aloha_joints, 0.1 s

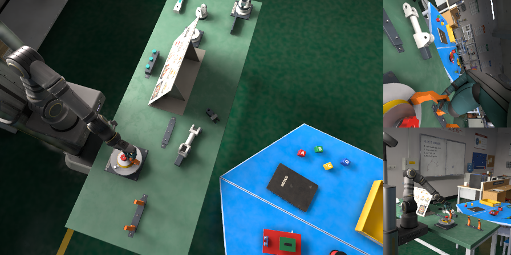R joints -77 15 -86 135 36 -5 -45, 463 -94 131, 13 -41 -90, 99 -2 14, 1, tips 11 28 104, 14 46 105, 6 38 53. Torso joints 511. Base. Camera 786 -223 1212, -10 30 -95, 95 30 0
[-1.348, 0.265, -1.506, 2.364, 0.627, -0.088, -0.784, 0.02, 0.011, 0.028, 0.104, 0.014, 0.046, 0.105, 0.006, 0.038, 0.053, 0.511, 0.000, 0.000, 0.000]

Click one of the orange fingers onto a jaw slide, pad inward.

[-1.318, 0.261, -1.476, 2.362, 0.623, -0.086, -0.785, 0.00, 0.015, 0.050, 0.095, 0.017, 0.026, 0.095, 0.006, 0.038, 0.053, 0.510, 0.000, 0.000, 0.000]
